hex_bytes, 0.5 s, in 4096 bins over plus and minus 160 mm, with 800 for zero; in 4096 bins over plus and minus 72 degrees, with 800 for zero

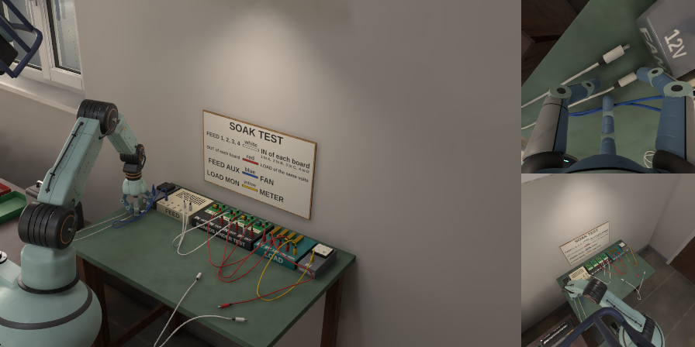R -450 1110 1851, -1 100 0, 97 1 -26, 46, tips 0 -21 146, 47 27 147, -16 9 147. Base. Camera 1131, 1 45 89, 100 -3 0

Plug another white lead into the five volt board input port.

809801819800800800ABB8008008007F381A7F0800800800800800800
